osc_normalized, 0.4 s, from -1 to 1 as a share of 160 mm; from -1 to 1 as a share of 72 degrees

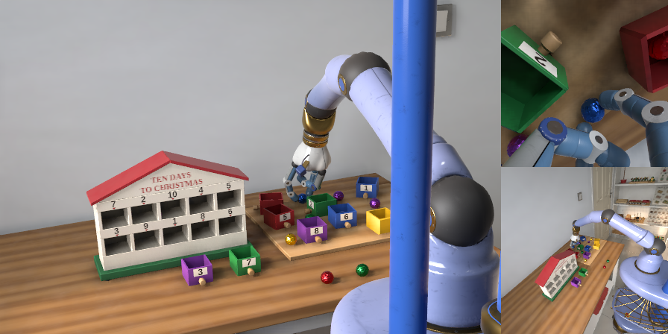R 717 -22 31, 22 8 -97, 92 33 23, 36, tips 0 29 102, 21 13 147, -21 12 147. Base. Camera -856 625 683, 90 -29 -32, -32 -95 -5

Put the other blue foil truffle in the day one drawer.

[0.000, 0.000, 0.000, 0.000, 0.000, 0.000, 0.57, 0.000, 0.000, -0.007, -0.025, -0.014, 0.012, 0.030, -0.013, 0.010, 0.000, 0.000, 0.000]
